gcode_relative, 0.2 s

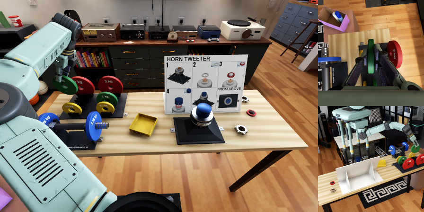R 887 248 1015, 20 51 -84, 93 -37 0, 16. Base. Camera 235 -24 1354, 69 -21 -70, -30 -96 0

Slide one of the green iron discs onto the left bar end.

G91 G1 X-9.7 Y11.5 Z19.8 A0.0 B0.0 C-8.0 S0.3
